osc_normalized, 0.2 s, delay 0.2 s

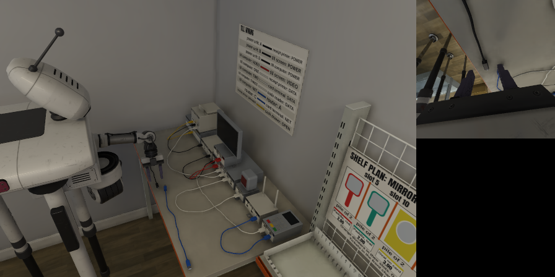R 479 312 845, -2 -42 -91, 100 -7 1, 52. Base. Camera 280 -862 1850, 33 77 -55, 92 -39 0

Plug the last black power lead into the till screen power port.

[0.001, -0.027, -0.048, 0.003, 0.013, 0.000, 0.60, 0.000, 0.000, 0.000]
